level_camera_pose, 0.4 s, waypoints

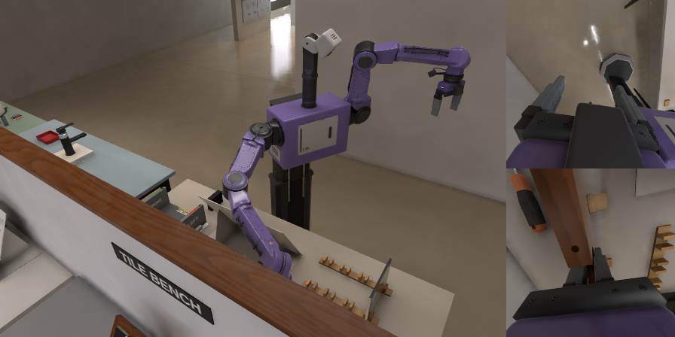R 21 1065 732, 0 100 0, 59 0 81, 18. L 747 658 1327, 0 100 0, -92 0 -40, 94. Base. Camera 1157, -4 56 83, 100 6 0
R505766433500600500559500581018 L687665582500600500408500460094 B500500500

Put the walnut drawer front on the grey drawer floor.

R498728435500600500545500590000
